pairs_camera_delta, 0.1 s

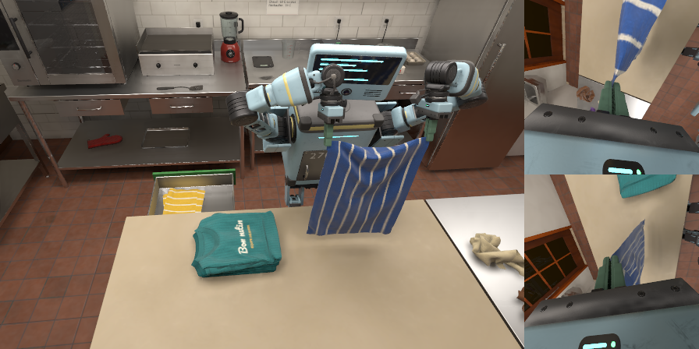R 214 -106 1045, 0 93 36, -12 -35 93, 2. L 561 -126 1077, 1 93 37, -11 -37 92, 2. Base. Camera 2004, 3 -75 -67

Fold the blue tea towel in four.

R: position x=+1 y=+1 z=+0 grip=-2 | L: position x=+1 y=+1 z=+0 rotation rx=+0.1 ry=+0.1 rz=+0.0 grip=-2 | base forward=+0 left=+0 turn_left=+0.0
